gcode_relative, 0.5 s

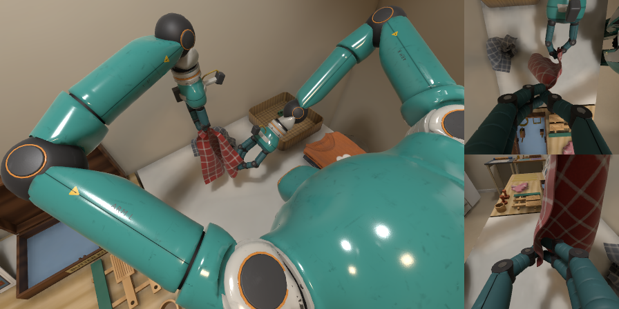R 358 51 961, 6 83 -55, 100 -7 0, 0, tips 0 -8 147, 12 7 148, -12 5 148. L 417 123 1133, -1 -4 -100, -99 11 0, 0, tips 0 6 145, 12 -2 147, -12 -3 147. Base. Camera 1 254 1545, 55 -27 -79, -53 -85 -8

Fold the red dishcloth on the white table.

T1 G91 G1 X-15.1 Y-37.7 Z61.5 A-25.7 B1.7 C1.6 S0.0
T1 M100 (thumb) 0.0 12.6 -6.2
T1 M100 (index) 0.0 -7.2 -4.7
T1 M100 (middle) 0.0 -9.6 -4.2
T2 G91 G1 X-43.8 Y55.4 Z-29.6 A-6.8 B0.7 C3.7 S0.0
